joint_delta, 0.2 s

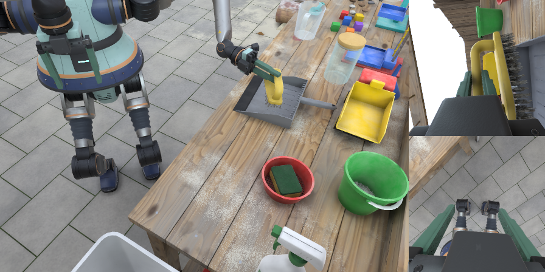R joints 124 3 -96 72 -56 97 -111, 410 30 299, 0 0 -100, 0 -100 0, 80. L joints 66 118 -113 121 -56 -53 56, 337 612 152, 86 51 -3, -3 -1 -100, 17. Torso joints 230. Camera 1026 183 731, -64 17 -75, 25 97 1

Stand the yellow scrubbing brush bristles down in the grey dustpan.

R500500500501500500500500 L501499450433415462575483
